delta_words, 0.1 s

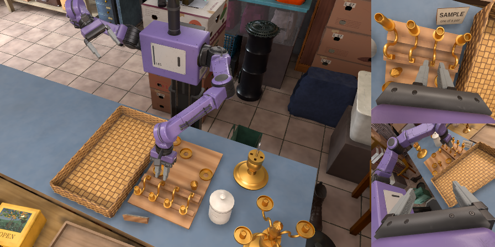R -335 668 1100, 61 66 -45, -73 24 -64, 94. L -92 984 660, -11 96 -25, -91 0 40, 25. Base. Camera 1101, 0 72 70, 100 -1 0

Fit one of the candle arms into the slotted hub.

R right 1 away 1 L left 2 near 2 tipaway 0 B500500500
